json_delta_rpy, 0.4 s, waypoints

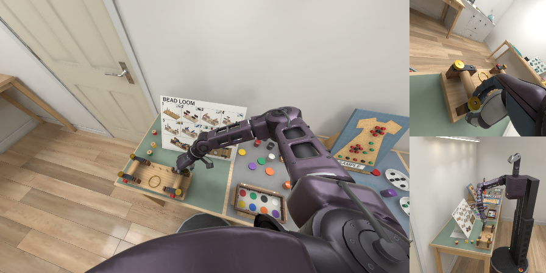R 367 40 88, 1 -1 -100, -19 98 -1, 31, tips 13 18 104, 20 61 105, 6 61 105, -8 33 52, -18 33 48. Base. Head -8 55. Camera 123 -11 698, 57 -8 -82, -14 -99 0

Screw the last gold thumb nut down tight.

{"arm": {"position": {"x": -0.8, "y": 1.0, "z": 0.8}, "rotation": {"roll": 0.5, "pitch": 0.4, "yaw": 46.3}, "thumb": {"thumb_x": 0.3, "thumb_y": 0.3, "thumb_z": 0.0}, "index": {"index_x": 0.3, "index_y": -0.3, "index_z": 0.0}, "middle": {"middle_x": -0.2, "middle_y": -0.7, "middle_z": 0.0}, "ring": {"ring_x": 0.0, "ring_y": 0.9, "ring_z": 3.7}, "little": {"little_x": 0.1, "little_y": -0.2, "little_z": 1.7}}, "base": {"forward": 0.1, "left": -0.1, "turn_left": 0.0}, "head": {"pan": -0.2, "tilt": -0.1}}
